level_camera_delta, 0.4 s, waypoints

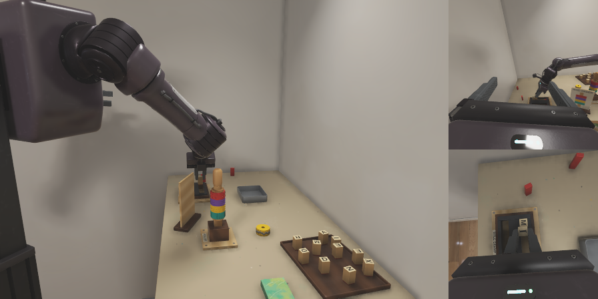R -102 403 1223, -7 87 48, 99 0 14, 19. L -440 77 1186, 95 7 29, 27 24 -93, 110. Base. Camera 475, 0 23 97, 100 0 0

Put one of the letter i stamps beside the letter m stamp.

R502500499500500500481 L500500500500500500500 B500500500
